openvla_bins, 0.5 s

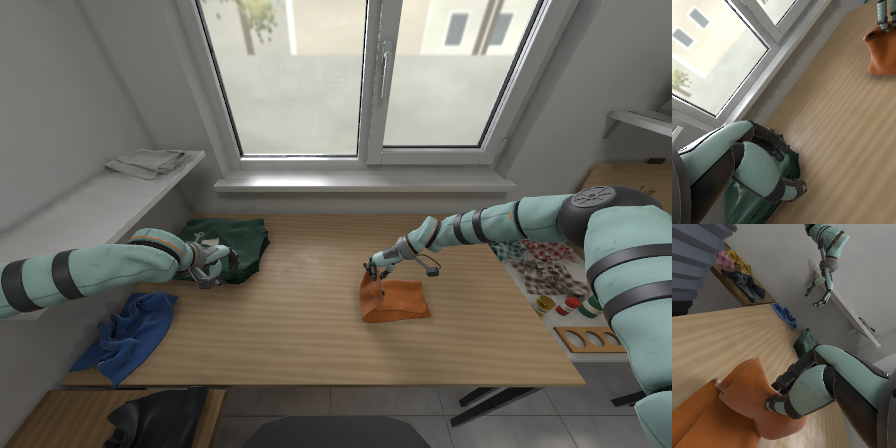R 113 153 648, -18 74 65, -98 -12 -13, 5, tips 12 23 105, 17 40 105, 3 41 106. L -263 123 546, 0 75 66, -20 64 -74, 36, tips 13 -15 104, 17 -64 105, 3 -63 105. Base. Head 0 40. Camera 1533, 0 -75 -66

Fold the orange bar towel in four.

180 142 143 127 118 136 0 128 128 128 128 128 128 128 128 128 128 128 128 128 128 128 115 128 128 128 128 128 128 128 128 128 128 128 128 128 128
